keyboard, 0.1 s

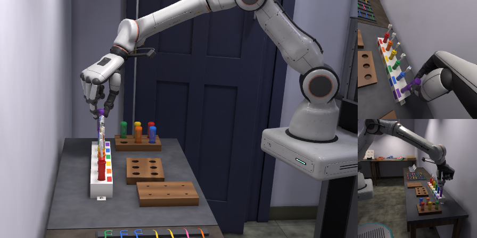R -228 435 1527, -4 100 -2, -66 -4 -75, 3, tips 23 52 175, 22 88 178, 9 64 89, -15 61 80, -31 59 73. Base. Camera 588, 2 28 96, 100 -6 0

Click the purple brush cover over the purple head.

> x3
